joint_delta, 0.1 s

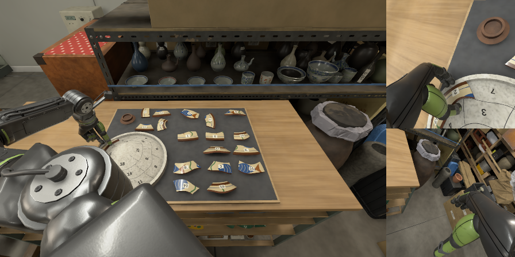R joints 46 94 -5 129 96 -91 39, 331 -353 363, 0 0 -100, 100 0 0, 96, tips 15 -12 123, 21 106 124, 4 106 125, -13 107 122, -28 104 102. L joints 95 128 -110 104 70 -71 82, 127 629 57, 9 -39 -92, 16 -90 40, 43, tips 15 -17 124, 23 -75 125, 6 -76 125, -10 -41 60, -22 -41 55. Torso joints 422. Base. Head 46 46. Camera 75 57 592, 49 50 -72, 71 -70 0

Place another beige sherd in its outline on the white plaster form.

R498498503500499498501500 L500499501498502499498504t500501500i500495500m500499500r500501505l500501503 B500500500 E499500
